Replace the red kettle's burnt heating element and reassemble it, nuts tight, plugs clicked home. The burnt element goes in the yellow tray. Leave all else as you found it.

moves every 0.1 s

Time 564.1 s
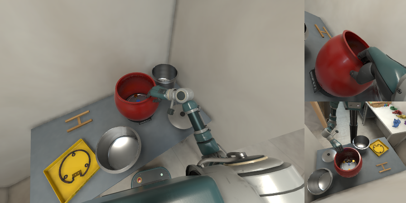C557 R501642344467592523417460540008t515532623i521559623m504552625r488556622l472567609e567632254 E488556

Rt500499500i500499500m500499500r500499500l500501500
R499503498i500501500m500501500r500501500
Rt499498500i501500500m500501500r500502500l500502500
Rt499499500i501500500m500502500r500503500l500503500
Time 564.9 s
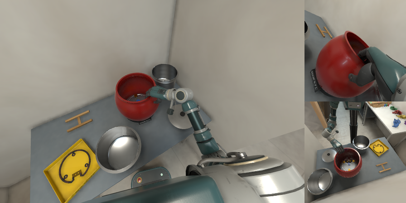C557 R500643344468592522416461539039t515519624i522577625m504569625r488569622l472579609e567632255 E488556

Rt500490501i499515500r500512500l500509500
Rt500497500i500503500r500509500l500503500
Rt500501500i500495500l500498500
Ri500494500
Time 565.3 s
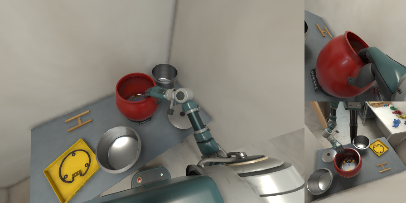C557 R500643344468592522416461539055t515513624i521585625m504580625r488580622l472584609e567632255 E488556

Ri500496500
hold
hold
R499491499
R499481499
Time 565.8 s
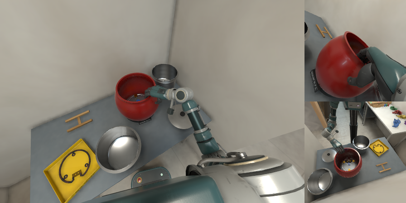C557 R500641344468592522416461539052t515513624i521581625m504580625r488581622l472583609e567632255 E488556

R499472499e500497510
R499469498e500497512
R499466498e501496515
R498466496500498500500t500502500i500497500m500498500r500498500l500498500e503494517
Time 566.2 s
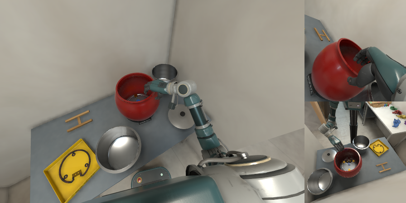C557 R500628344468592523416461539052t515513624i521581625m504580625r488581622l472583609e568631260 E488556

R493474481499491500500t501508500i500496500e506494512
R487486465498482499500t500502500i500498500e508495506
R483497453498476499500t501510499i500495500m500497500e508497501
R481502449498473499500t500497500i500501500m500500501e506497500
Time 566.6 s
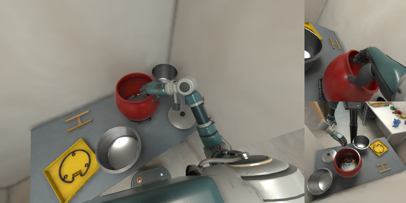C557 R495624329464593512409463517041t516521624i521576625m504577625r488579622l472581609e570629263 E488556

R480507448498472499500i500501500m500501500e503499500
R480510450498473498500
R481518452497474498500
R482525454498476499500
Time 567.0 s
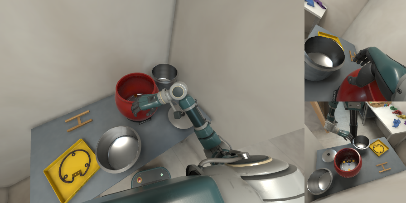C557 R488629309465594496408465483048t515515624i521578625m504579625r488579622l472581609e571629263 E488556

R484533458498478499500
R485538462498480499500
R488539468499483499500e493505489
R490537474499487499500
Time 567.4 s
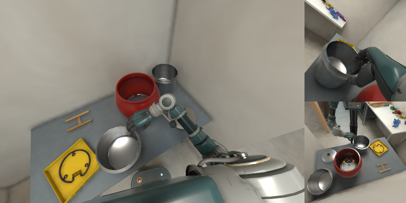C557 R482644294469594486415466460048t515515624i521578625m504579625r488579622l472581609e569631259 E488556

R493532483499492499500
R496525491500496499500
R499513497500498500500
R499504498
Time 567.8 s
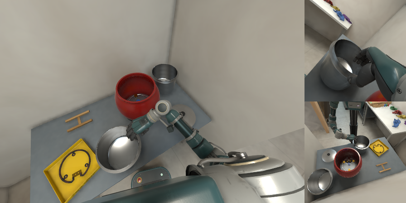C557 R481653291470594483418466455048t515515624i521578625m504579625r488579622l472581609e568632256 E488556

R499500499
hold
R499501499t500502500i500498500m500498500r500498500l500498500
R499507499t500508500i500496500
R500515499t500502500i500499500
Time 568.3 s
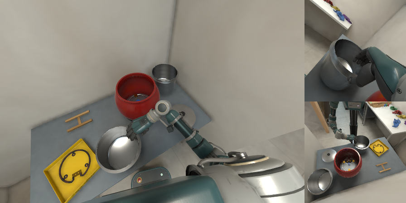C557 R481654291470594483417466455044t515518624i521576625m504577625r488577622l472580609e568632256 E488556

R500521498t500510499i500495500m500497500
R499524498t500498500i500501500m500499500
R499521499
R499516499m500501500
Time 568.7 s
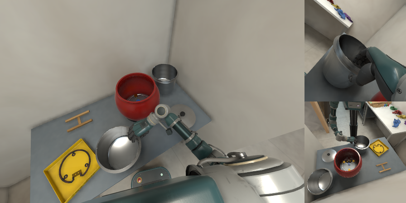C557 R481663291470594483417466455040t515520624i521575625m504576625r488577622l472579609e568632254 E488556

R500509499t500497500
hold
hold
Rt500503500i500498500m500497500r500496500l500497500
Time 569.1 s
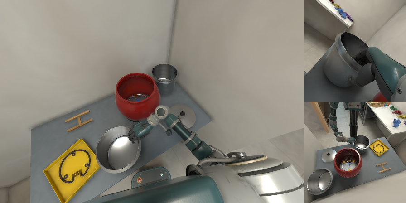C557 R481665291470594483417466455044t515517624i521576625m504576625r488577622l472579609e568633254 E488556

Rt500505500i500496500m500495500r500494500l500494500
Ri500496500r500494500
Rt500504500i500496500m500495500r500494500l500494500
Rt500503500i500496500m500495500r500494500l500495500
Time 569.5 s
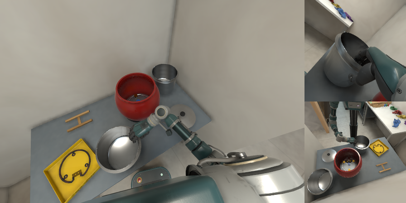C557 R481665291470594483417466455033t515522624i521571625m504570625r488569622l472572609e568633254 E488556

Rt500503500i500496500m500495500r500494500l500495500
Rt500504500i500496500m500495500r500494499l500495500
Rt500504500i500496500m500495500r500494499l500495500
Rt500504500i500496500m500495500r500494500l500495500
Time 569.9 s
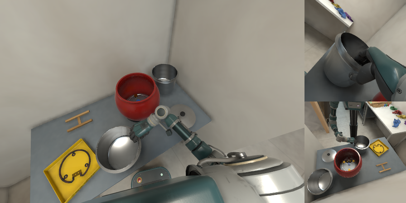C557 R481665291470594483417466455023t515527624i521566625m504563625r488561621l472566609e568633254 E488556

Rt500504500i500496500m500495500l501500500
R499500499t500504500i500496500m500495500r500495500
Rt500504500i500496500m500495500r500495500
Rt500504500i500496500m500495500r500499500
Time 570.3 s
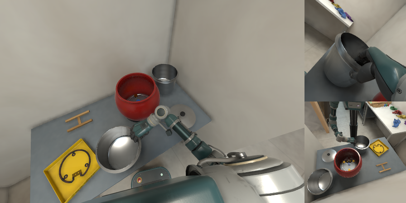C557 R481665291470594483418466455014t515531624i521562625m504558625r488557622l473567609e568633254 E488556

Rt500504500i500496500m500495500
Rt500504500i500495500m500495500
Rt499504500i500495500m500500499
Rt499504500i500495500
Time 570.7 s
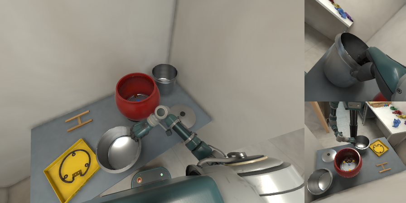C557 R481665291470594483417466455006t515535625i521556626m504555626r488557622l473567609e568633254 E488556

Rt500501500i500499500m500497499r500499499
Rt502518493i499490496m500491498r500497499l500499500
Rt505535481i499480490m501487494r500495498l500498500
R500499499t507544471i498474485m501484491r501493497
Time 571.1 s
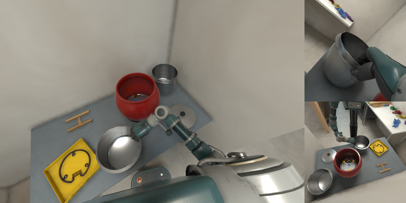C557 R481665291470594483418466455000t516541623i516554624m504554626r487556621l473566609e568633254 E488556

R500497499500500503500t507541473i501475486r501493497l500498500
R500495500499501506500t506539475m500484491l500497499
R501494500498501509500t504538476
R501493500498500511500
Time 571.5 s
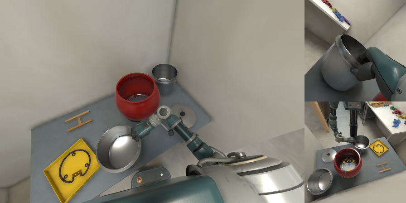C557 R481664291462590481421457456000t518541622i520554624m503552625r488555621l473565609e568633252 E488556

R501489500499500510500
R500484500499500507500
R499479499499500505500t502539475m502487493
R500477498e499500499
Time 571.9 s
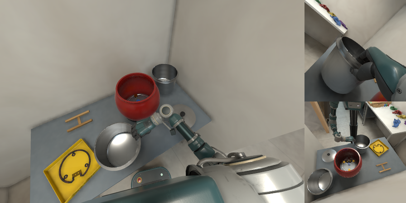C557 R481658291456588480424452456000t519541622i520555624m503552625r488553621l473564608e569632251 E488556

R500483498e498501498
Re499501498
hold
Rt501538475
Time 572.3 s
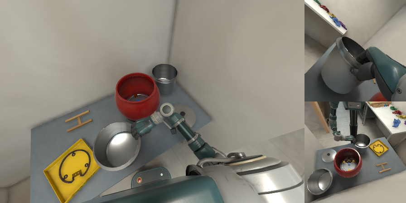C557 R482656291456588481424452456000t519541622i520555624m504552625r488553621l473564608e569633251 E488556

hold
R499498499499500504500
R499495497498500505500t500538476m501487492
R500489493497500505500
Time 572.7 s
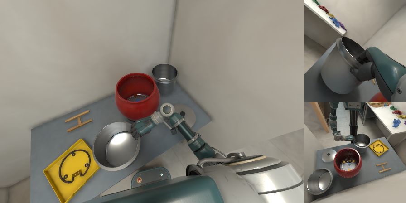C557 R481655290455587480425450457000t519541622i520555624m506551625r488553621l473564608e569633251 E488556

R500480492
R500470495498500504500
R500460500499501503500
R501453505499502503500t498538476l501498500
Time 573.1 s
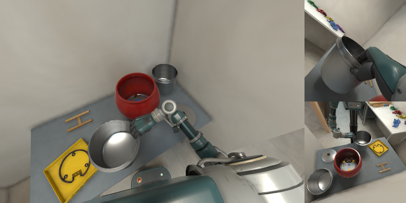C557 R482642290454586479425449458000t519541622i520554624m508551625r488553621l473564609e570632252 E488556

R502450507499502503500
R502448508499502503500
R502448508499502503500e496495522
R502448508499502503500m497486491e494494524
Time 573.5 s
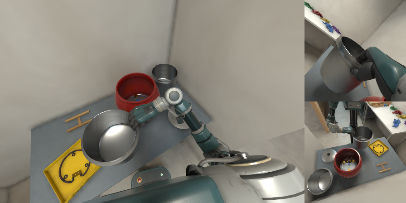C557 R483622293453586480424449460000t519541622i520554624m508551625r488553621l474564609e570630260 E488556

R501448508499503503500e494492527
R501448508499503503500e494491529
R502448509499503503500e493489531
R503449510499503503500e492486532
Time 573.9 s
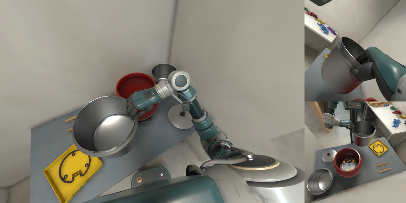C557 R484602297453586482422449463000t518541622i520555624m506551625r488553621l474564609e568626273 E488556

R505452516499505503500t497538477i499475487r500496499e494484531
R507457524500507503500e497483529
R510468533500509503500e500484523
R513479540499511503500r501494498e504487515
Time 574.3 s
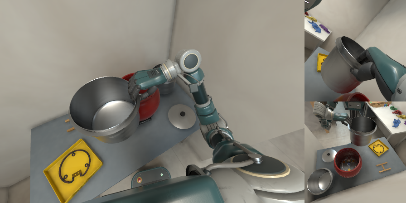C557 R488587308451586487419450471000t518541622i520555624m506552625r488554621l474564609e567618286 E488556

R514489544499513503500e505490508
R515495546500513503500e505492506
R515498545500513503500e505493505
R514498545500513503500e504493506
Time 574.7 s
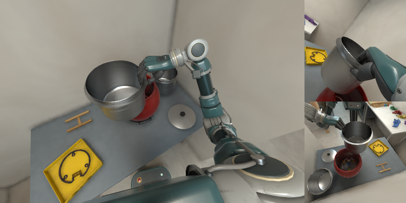C557 R494586328450586495415449487000t518540622i520555624m506551625r488553621l474564609e570614289 E488556

R514497545501513503500e502492507
R514497545501513503500e501492508
R514497542501512503500t496538477e500492508
R512497537501511503500e499493508
